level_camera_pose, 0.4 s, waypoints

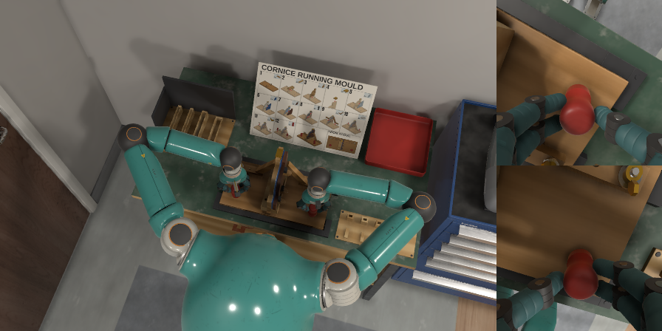R 167 1639 635, 0 100 0, 99 0 12, 25, tips 0 -22 145, 12 20 147, -12 20 147. L -102 1639 710, 0 100 0, -98 0 -17, 25, tips 0 21 145, 12 -20 146, -12 -21 147. Base. Camera 1718, -3 90 44, 100 3 0
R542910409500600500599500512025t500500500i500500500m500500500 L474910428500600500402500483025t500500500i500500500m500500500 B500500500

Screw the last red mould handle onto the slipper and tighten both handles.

R542910409500600500557500582030t500498499i500503500m500502500 L474910428499600500448500414030t500502500i500497500m500498500
